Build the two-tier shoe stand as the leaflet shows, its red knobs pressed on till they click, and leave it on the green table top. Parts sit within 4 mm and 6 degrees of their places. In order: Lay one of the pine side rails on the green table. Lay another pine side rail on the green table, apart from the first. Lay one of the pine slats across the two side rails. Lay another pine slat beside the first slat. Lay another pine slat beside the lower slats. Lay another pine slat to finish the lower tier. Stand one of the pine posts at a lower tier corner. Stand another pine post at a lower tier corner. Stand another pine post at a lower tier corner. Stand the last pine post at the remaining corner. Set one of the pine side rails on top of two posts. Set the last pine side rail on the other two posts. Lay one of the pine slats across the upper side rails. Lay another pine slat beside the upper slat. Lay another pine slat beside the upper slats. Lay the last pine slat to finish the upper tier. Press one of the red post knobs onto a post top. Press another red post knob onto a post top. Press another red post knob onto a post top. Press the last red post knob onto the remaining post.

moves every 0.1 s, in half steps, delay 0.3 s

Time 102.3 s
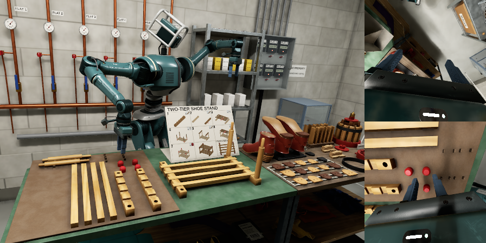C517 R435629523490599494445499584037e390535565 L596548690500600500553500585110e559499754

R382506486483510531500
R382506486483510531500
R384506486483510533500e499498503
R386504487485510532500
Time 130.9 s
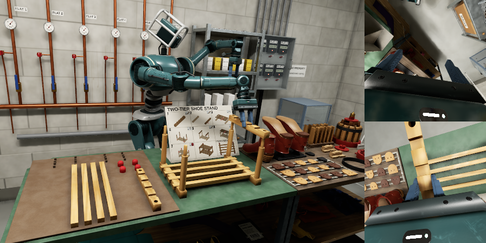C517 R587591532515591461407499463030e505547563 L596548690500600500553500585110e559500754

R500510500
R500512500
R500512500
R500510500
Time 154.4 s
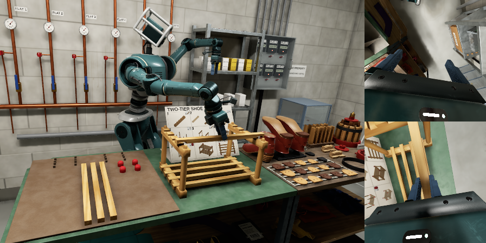C517 R552594496538591516537501407021e473549535 L565548709500600500532500595110e514500763

R501510502499500498500
R501522502
R500528500
R500524500500498500500
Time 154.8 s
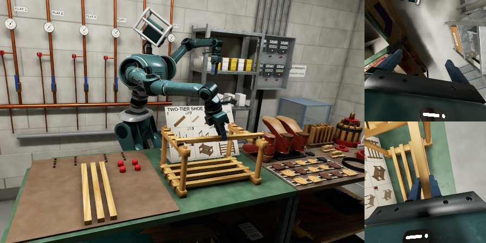C517 R552595496538591516537501407021e473549535 L565548709500600500532500595110e514500763

R500516500
R498512501499500503500
hold
hold
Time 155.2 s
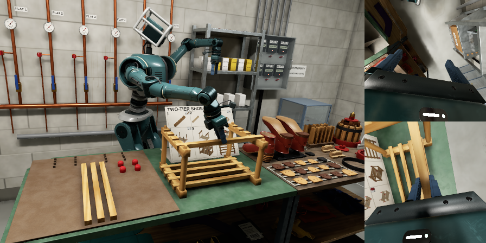C517 R552599496540590516537500407021e472551535 L565548709500600500532500595110e514500763

R500498500
R500486500501500502500
R500474500500500500500
R498468501
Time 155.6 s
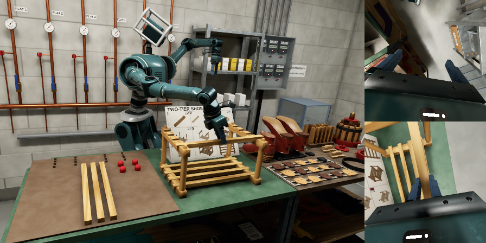C517 R552599496540590515537499407021e472551535 L565548709500600500532500595110e514500763

hold
R500492500
hold
hold
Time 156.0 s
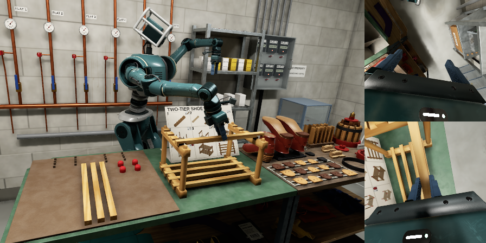C517 R552594496540590515537500407021e472549534 L565548709500600500532500595110e514500763

R500504500499500503500
R501510502499500504500
R501518502
R500522500
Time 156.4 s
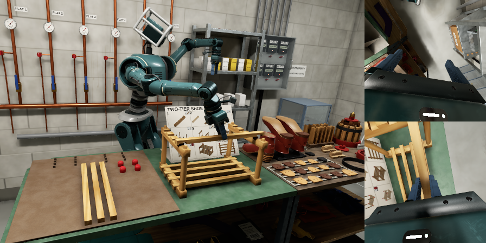C517 R552594496540590515537500407021e472549534 L565548709500600500532500595110e514500763

R500526500
R500522500
R500516500
hold
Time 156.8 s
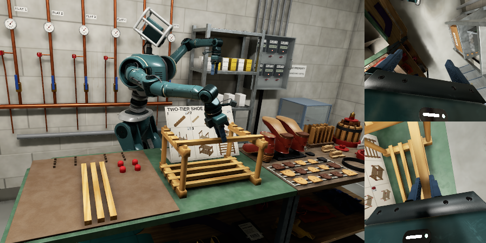C517 R552598496538591515537500407021e473550535 L565548709500600500532500595110e514500763

hold
hold
R500500500
hold
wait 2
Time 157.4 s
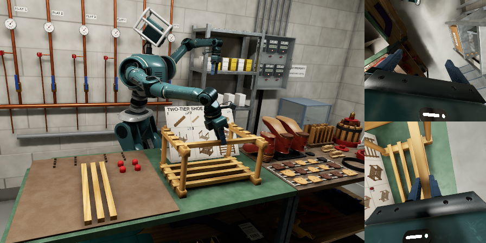C517 R552600496538591515537500407021e473551535 L565548709500600500532500595110e514500763

R500502500500500500513
hold
hold
hold
R500488500
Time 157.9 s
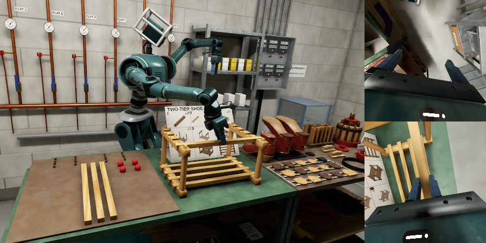C517 R552600496538591515537500407023e473551535 L565548709500600500532500595110e514500763

R499462498
R484440495499506503500
R449442487497518505500
R417456479498528507497
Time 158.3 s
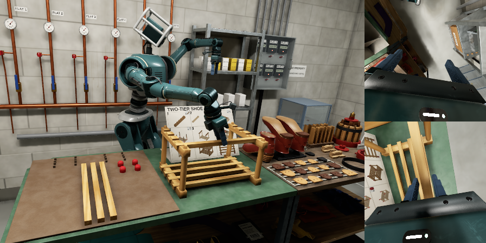C517 R552599497538591515537500407034e473551535 L565548709500600500532500595110e514500763

R396474473499532509500
R391484475499534509500
R391488475499536511500
R391490475501536510500
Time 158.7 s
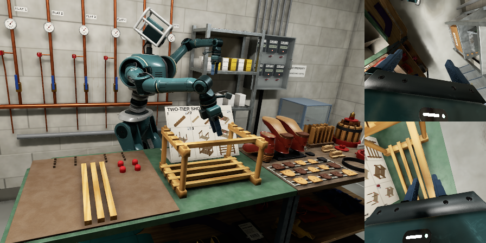C517 R543588494537592509526499404034e461548530 L565548709500600500532500595110e514500763

R390494473501536510500
R388500474501536510500
R389508476501536510500
R391520477503536509500
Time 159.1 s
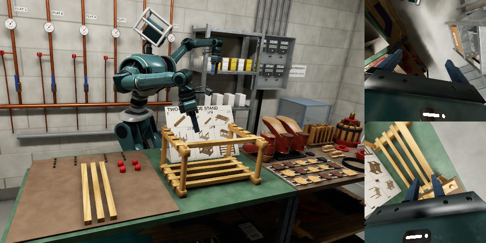C517 R520585488532595500501499400031e439546526 L565548709500600500532500595110e514500763

R396536478503534509500
R399546476503534509500
R402554478505532509500
R405558479504532507500
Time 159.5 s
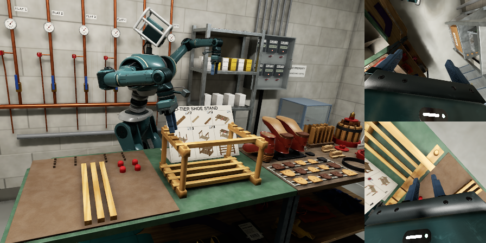C517 R497587483524597493475499403031e422544528 L565548709500600500532500595110e514500763

R405562481504530507500
R407562480504530507500
R407560480505530509500
R405560481505532509500e476500510
